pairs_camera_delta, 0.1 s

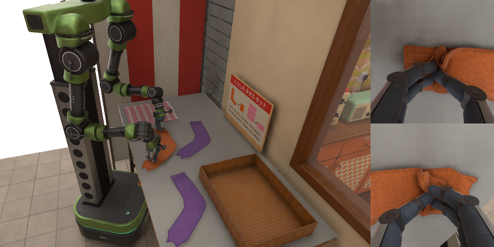R -166 188 1355, -3 84 55, -51 46 -73, 0, tips 0 -8 145, 12 2 146, -12 4 147. L -155 38 1586, -3 83 55, 44 51 -74, 0, tips 0 8 144, 12 -2 146, -12 -3 146. Base. Camera 1713, 4 -83 -55

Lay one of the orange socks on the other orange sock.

R: position x=-2 y=+0 z=-3 rotation rx=+1.1 ry=+0.2 rz=-0.2 thumb thumb_x=+0 thumb_y=+6 thumb_z=-6 index index_x=+0 index_y=+2 index_z=-3 middle middle_x=+0 middle_y=-1 middle_z=-5 | L: position x=-1 y=-3 z=+0 rotation rx=-0.7 ry=+0.2 rz=-0.3 thumb thumb_x=+0 thumb_y=-5 thumb_z=-5 index index_x=+0 index_y=-1 index_z=-4 middle middle_x=+0 middle_y=+0 middle_z=-4 | base forward=+0 left=+0 turn_left=+0.0
